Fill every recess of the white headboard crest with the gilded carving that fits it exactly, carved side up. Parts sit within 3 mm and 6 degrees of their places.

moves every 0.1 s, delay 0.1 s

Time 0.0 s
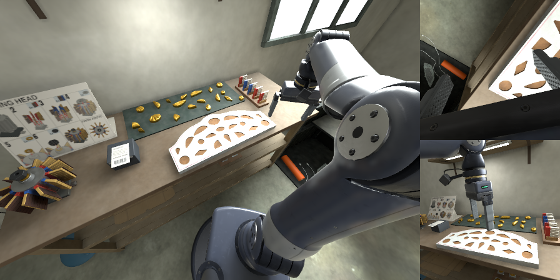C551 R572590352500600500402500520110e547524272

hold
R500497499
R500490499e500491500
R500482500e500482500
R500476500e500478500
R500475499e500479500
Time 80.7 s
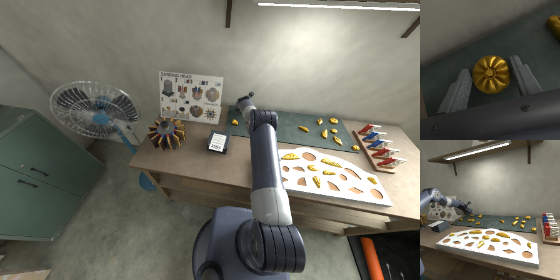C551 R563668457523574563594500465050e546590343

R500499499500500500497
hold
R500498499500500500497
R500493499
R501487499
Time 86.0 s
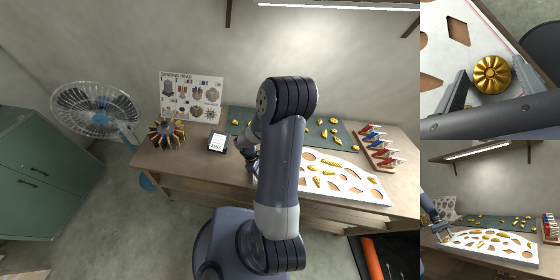C551 R569665326556575463444501417061e538544314

R500487499
R501485501501501500500
R506481512506505500500
R511480525511511501500
R517486539515516502500
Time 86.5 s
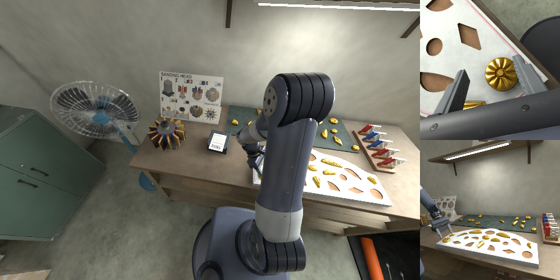C551 R570658330553577465440506420061e540540309

R521494549519520503497
R523498553520523503500
R523499553520524504500
R523501554520526505500
R523501553519528506500
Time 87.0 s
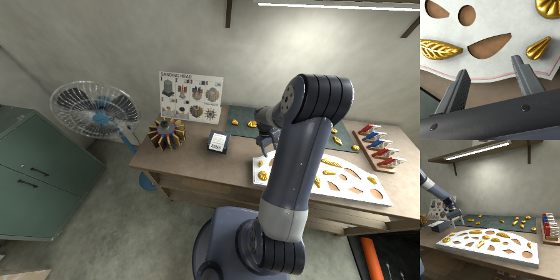C551 R583655360533592477410523463058e553543313

R522501552518528507500
R522502552517528508500
R522503551514528508500
R522503551512526509500
R521505551510524509500
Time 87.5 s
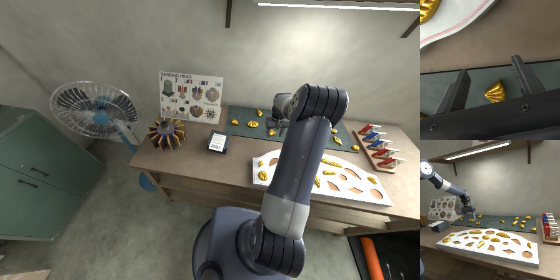C551 R594656385513599491402514514058e562553320

R519508545508521508500
R512513530506515506500
R505515513504509503500
R501510503502504501500
R500504500
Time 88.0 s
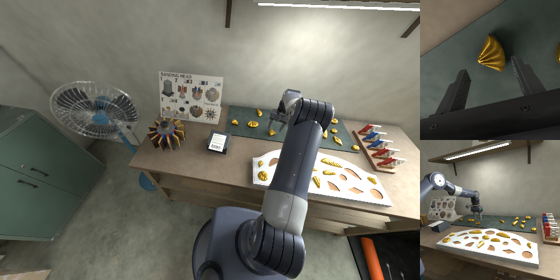C551 R601662402501600500410501543058e572570330

hold
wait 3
R499499499
hold
hold
hold
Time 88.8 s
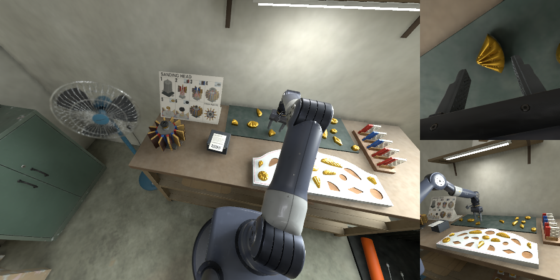C551 R601662402501600500410501543058e572570330

R498505498500497500497
R498510497500494500500
R498513497500496500497
R500513498
R500510499501500500497
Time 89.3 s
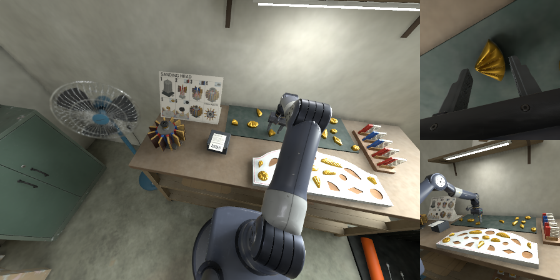C551 R600667401501600500407501538052e572571331

R500507499
R500504499500500500497
R500503499
R500501499500500500497
hold
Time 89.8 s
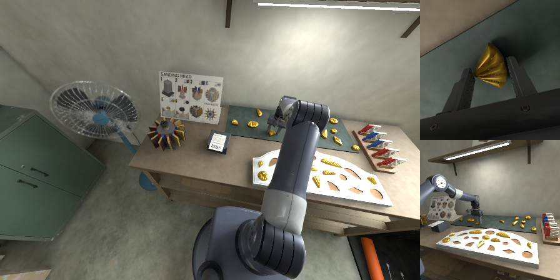C551 R600670401501600500407500538043e572573331

R500499499500500500497
hold
R500498499500500500497
R500494499
R500488500
R500483499
R500480497
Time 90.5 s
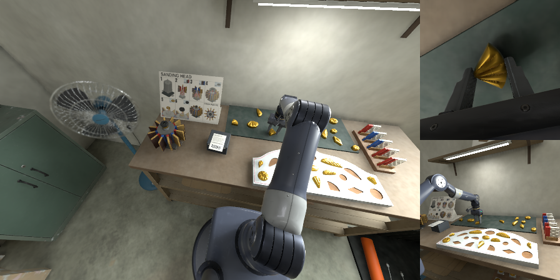C551 R600668401501600500407501538041e572572331

R502475486500503500500
R505472472500506500500
R508476456501508500500
R510485444500510500500
R511491438500512500500
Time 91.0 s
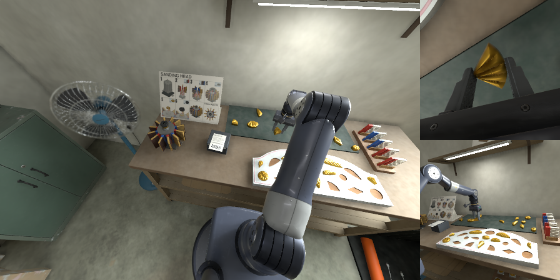C551 R602655387501600501411500546041e571553317

R511495437500512500500
R511497436499513500500
R511498436499514500500
R511499435500514500500
R511500435500513500500
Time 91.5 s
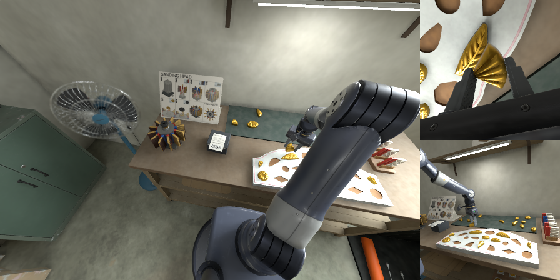C551 R609653353501600501425500566041e572538297

R511500436499512500500
R511503438499511500500
R509513448500510499500
R506522462500508499500
R503523479499504500500
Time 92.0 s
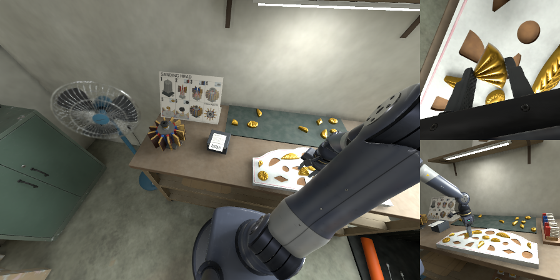C551 R614657322502600501441500581041e574534285

R502517494
R500509500
hold
hold
hold
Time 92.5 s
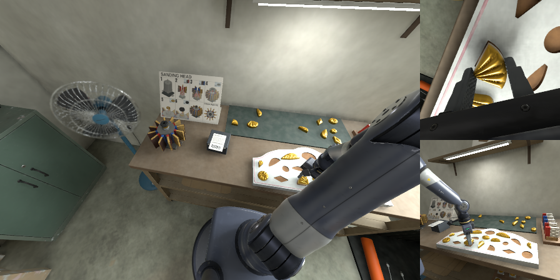C551 R614663319501600500442500582041e577536287

R501502499500500500495
R501505499
R501506500
R500505500
R500506500
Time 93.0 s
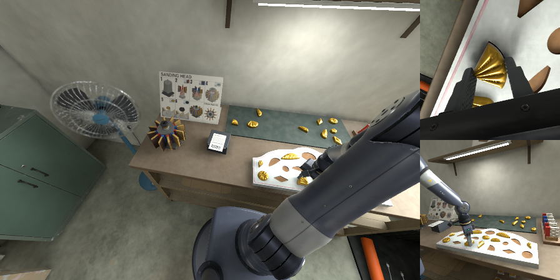C551 R615666319501600500442500582041e579537288

R500506500
R500504500
hold
hold
R500501499500501499512
hold
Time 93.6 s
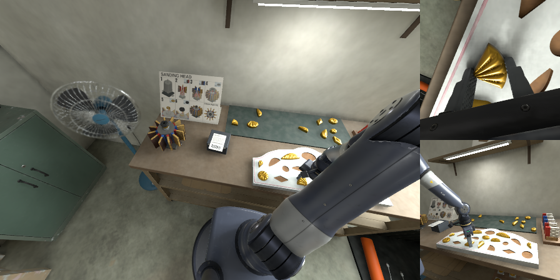C551 R615667319501600500443501582041e580538289

R500500500501500500500
hold
hold
hold
R500495500
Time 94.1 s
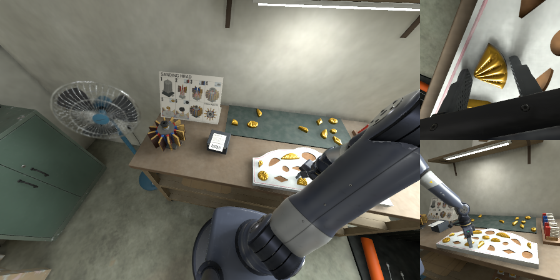C551 R615667319502600501443500582053e580538289

R500489500
R500483500
R499481502500501500500
R497479515502507500500
R494479531504514501500
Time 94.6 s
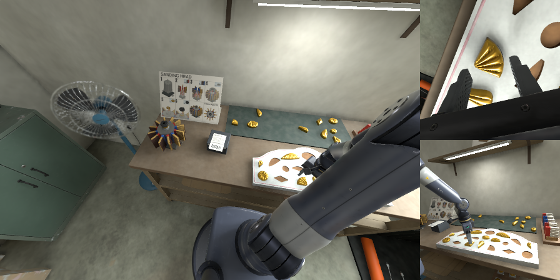C551 R614659322502600502447499585053e575534285

R491485548506520501500
R489493558507524502497
R488498562508527503500
R488499562509528504500
R488499562510530505500
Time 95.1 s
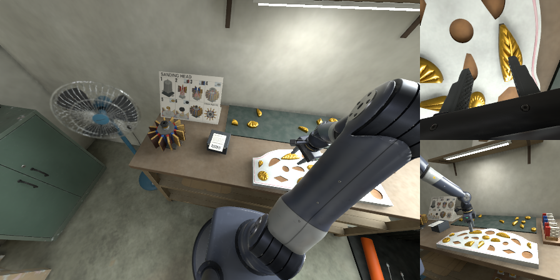C551 R608654352501599514490486598050e572537295

R488499562511531506500
R488500560510531507500
R489500560510532509497
R489500561511532510500
R489500561511532511500
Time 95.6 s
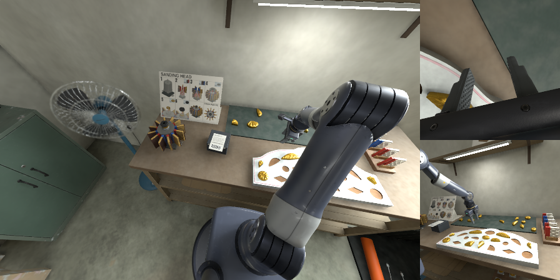C551 R602654385501595531549472583047e571545309

R489500560511531512500
R489500561510530513500
R489501562510529513500
R489501562510528514500
R489501561510526514500
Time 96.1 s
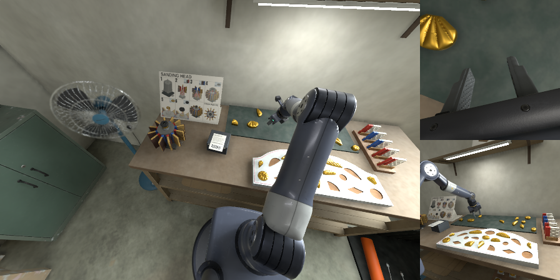C551 R596654419500588547590479539047e569559323

R489502561509524514500
R489504559508521513500
R490507553507517511500
R494511536506512508500
R498514516504508505500
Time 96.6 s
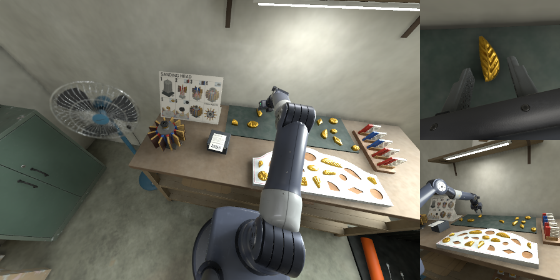C551 R590657446500582557600497505047e567578335

R500509505
R501503501
hold
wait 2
R500499499
R499502499500501500497
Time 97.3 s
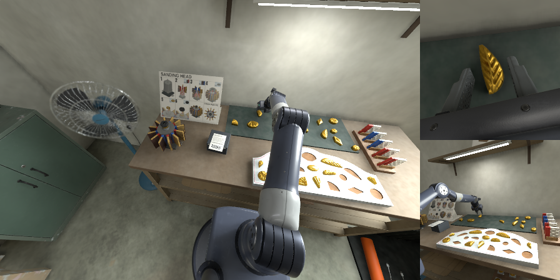C551 R590660449500581559600500500047e567584338

R499507499500502500500
R499512499500502500497
R499513499500501501497
R500512499500501500497
R501509499
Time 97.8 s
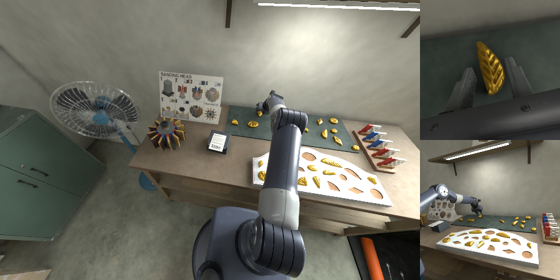C551 R589665449501581559600500498041e567586339

R500505499500500500497
R500503498
R500501498500500500497
R500500499
R500499500500500500497
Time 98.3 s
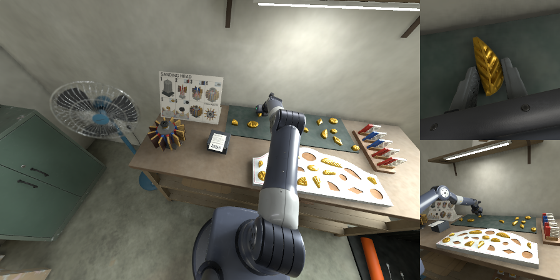C551 R590669448502581559600500497032e567587339

R500499499
R500499499501500500497
hold
hold
R500494499
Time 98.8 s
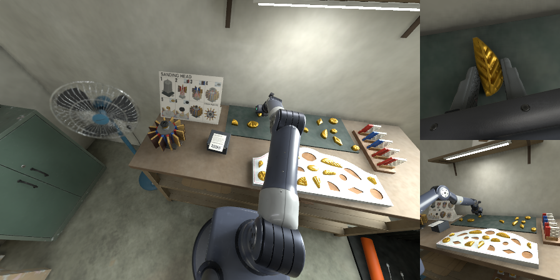C551 R590668449502580559600500497031e567587339

R500488499
R500482499
R500480497499498500500
R500476487496492498500
R500472474494485496500
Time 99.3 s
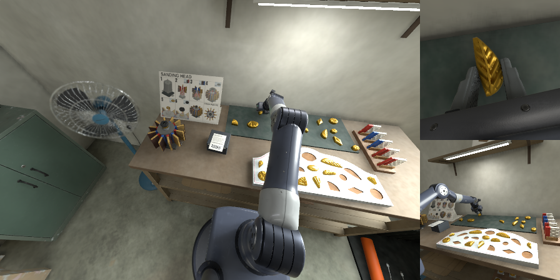C551 R590661447501581558600499500031e567581337

R499477458492478495500
R499486446490473494500
R499492442489470495500
R499495442490467496500
R499497442491465497500
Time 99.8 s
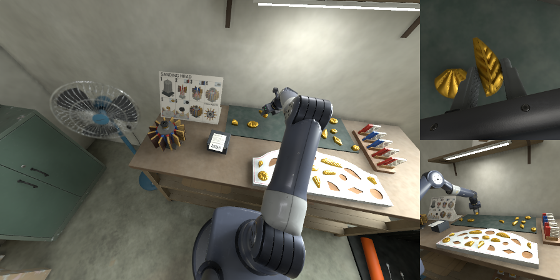C551 R589652423486590541589493545031e570563326

R499498442492463499500
R499499444493463501500
R499499444493463503500
R499499443495463504500
R499500442496463506500
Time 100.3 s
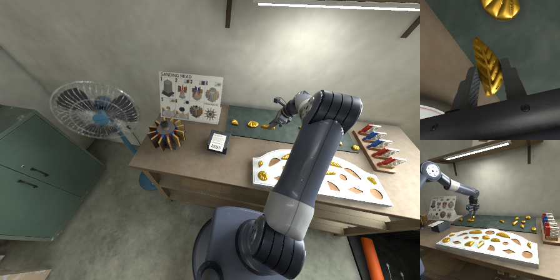C551 R588651393467594513540501592031e575556318

R499500441497464508500
R499501440498464510500
R499501439499466512500
R499504440500469512500
R499513450500474511500
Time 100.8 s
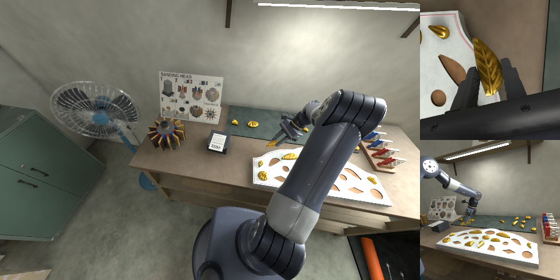C551 R588652361453587484476504597031e579552312

R499521463500480510500
R500523479500488506500
R500518492
R500509498
hold
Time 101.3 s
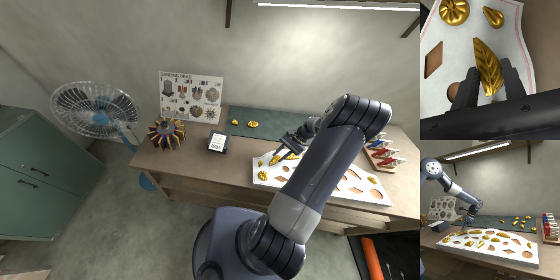C551 R588661348448581473453499588031e583556314

hold
R499502499500500500495
R499504500
R499505500
R500505499
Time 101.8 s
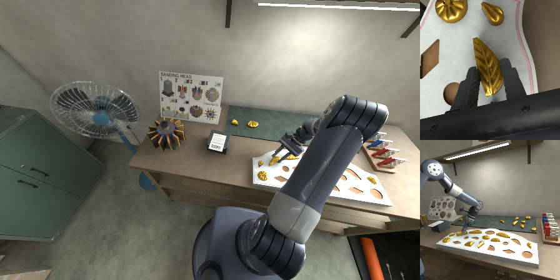C551 R588664348448581472453500588031e583558315

R500506499
R500506499
hold
R500501499
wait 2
R500501499500500500511
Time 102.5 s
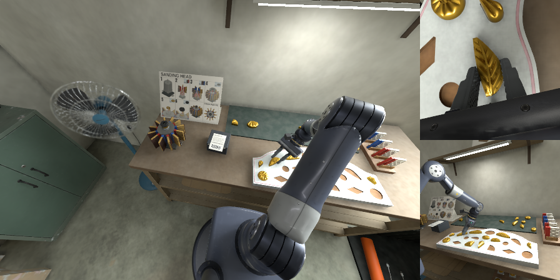C551 R588666348448581472453500588031e584559315

hold
hold
hold
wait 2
R499496499
R499491499
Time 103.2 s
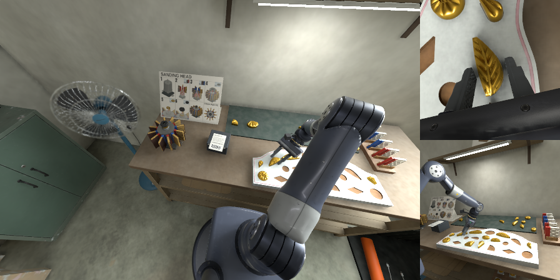C551 R588665348448581472453500588042e584559315

R500487499
R499484501501499499500
R492481513505494499500
R483479527510488499500
R475485540514482498500
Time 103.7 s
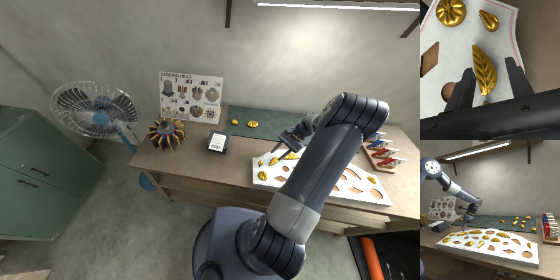C551 R585658352451583473447496585042e581555314

R469493550517477496516
R466498553518474496500
R467499553518472496500
R469500552518471494500
R468501552517469493500
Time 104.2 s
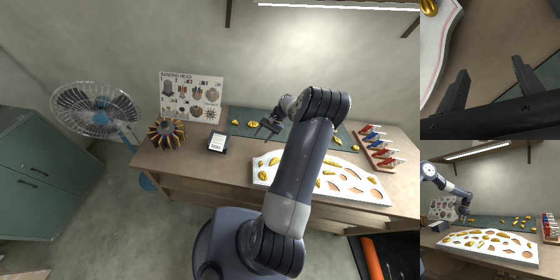C551 R567655382470594483412480542058e563556323

R467501552515469493500
R468502553514469492500
R469502553512470492500
R469503552510471492500
R470505549508474492500
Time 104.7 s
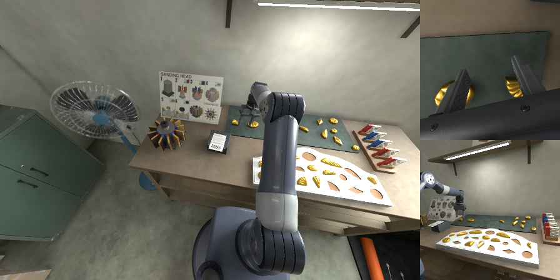C551 R550656411491599494402490483058e549570335

R473508543507479493500
R483512528505486495500
R493515513503491497500
R499510504
hold
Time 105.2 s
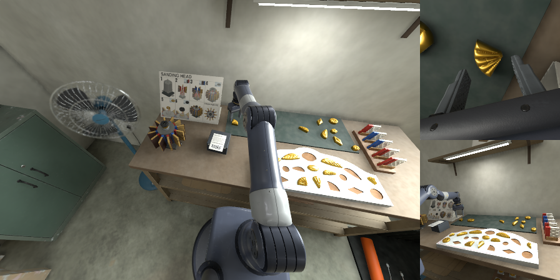C551 R541662425500600500409500458058e542585342

R502500499500500500500
hold
hold
hold
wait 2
R501499498
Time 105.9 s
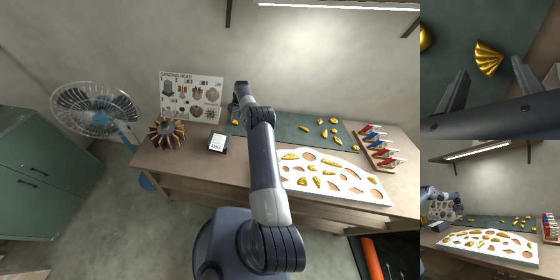C551 R541662425500600500409500458058e542585342

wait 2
R501499499
hold
R501502499500500500497
R500507499500499500500
R500511499500499500497
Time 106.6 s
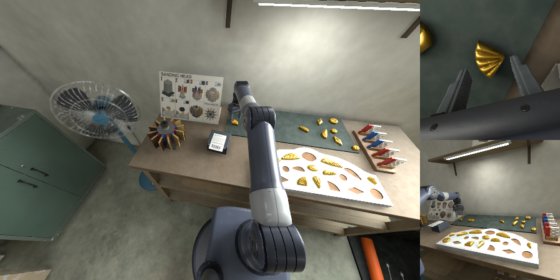C551 R542663425500600500409500458055e542586342

R500513499
R500512499501500500497
R500509499
R501505499500500500497
R501502499
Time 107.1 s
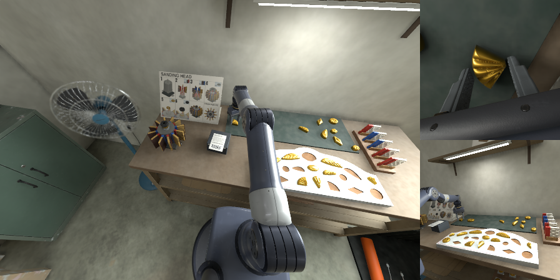C551 R541669425500600500409500457045e542588343

R501501499500500500497
hold
R500499499500500500497
R500499499
R500499499500500500497
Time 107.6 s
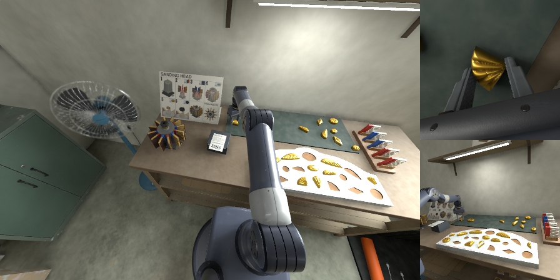C551 R541670425500600500409500457041e542589343

R501496499
R501491499
R501486499
R500482499
R505479494
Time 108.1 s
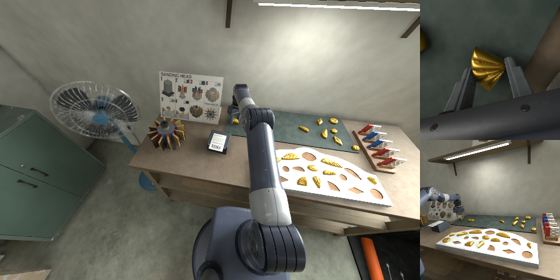C551 R541665425500600500409500458041e542587342

R513477485
R525480474500499500500
R534488464500498500500
R541493457
R543495454500498500500
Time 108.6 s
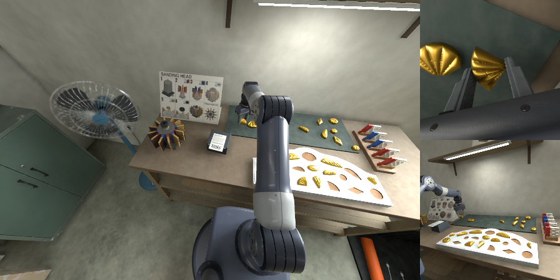C551 R556657410500600500410501456041e549565332

R545495452500498500500
R544496452500498500500
R545496451500498500500
R545497452500498500500
R545497453499498500500
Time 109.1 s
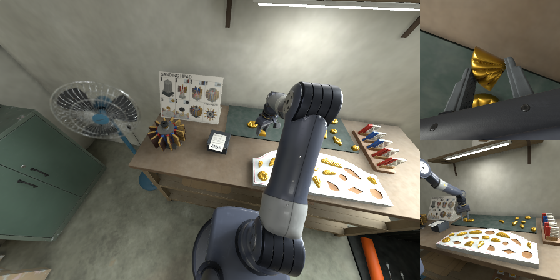C551 R580655384500600501412501452041e560549317

R544497453499498500500
R545498452500498500500
R546498451500498500500
R545498452500497499500
R545498452499497499500
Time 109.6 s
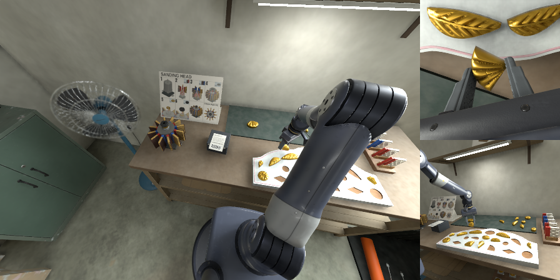C551 R604655359500600501414500448041e571541303

R544498453499498500500
R545498453500498500500
R545499452500498499500
R545500452499498499500
R544500453
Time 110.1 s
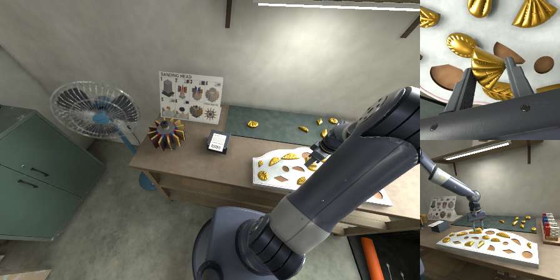C551 R626654336500600501416500445041e580540293

R545501453500498500500
R541506457
R534514465
R522518477499499499500
R509518490
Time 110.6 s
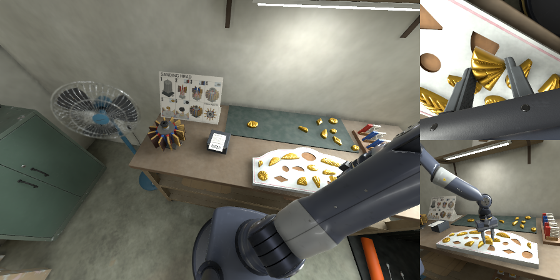C551 R648660313499600501418500443041e593544283

R501513498
hold
hold
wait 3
R499500501
hold
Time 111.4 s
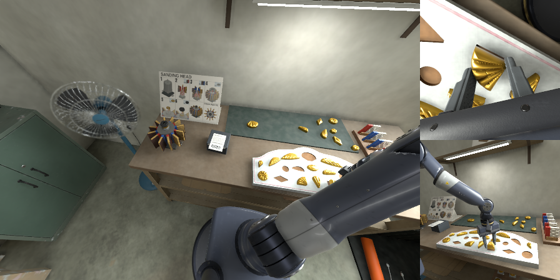C551 R648663312500600500418500443041e595545284

hold
hold
R499502500500500500495
R499505500
R499506500
R499505500
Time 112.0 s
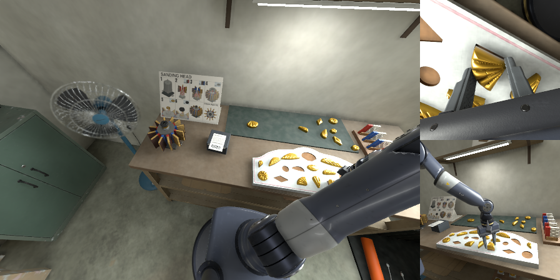C551 R648664313500600500418500443041e596546285

R499505500
R499505500
R499503500
R500501499
hold
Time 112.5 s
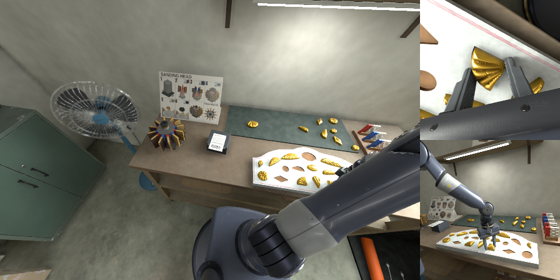C551 R648667313500600500418500443041e597547285

hold
R499500500500500500511
hold
hold
hold
hold
